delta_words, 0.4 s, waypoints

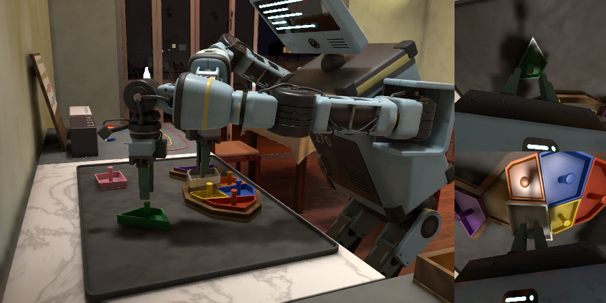R -58 294 994, -1 100 0, 46 0 -89, 15. L -171 297 812, 0 100 0, -1 0 100, 38. Camera 379, 1 25 97, 100 -2 0

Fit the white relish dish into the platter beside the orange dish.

R down 13 near 1 tipaway 0 close 14 L down 18 tipaway 0
